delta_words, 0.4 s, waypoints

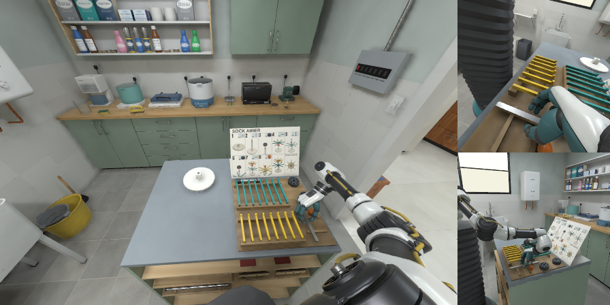R 353 659 369, 2 91 -41, -100 0 -5, 28, tips 15 25 124, 24 68 126, 6 68 125, -10 40 66, -21 39 59. Base. Camera 692, 0 60 80, 100 0 0

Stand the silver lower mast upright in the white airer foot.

R left 1 down 4 tipaway 0 close 6t500505500i500495500m500494500r500500500l500500500 B500500500
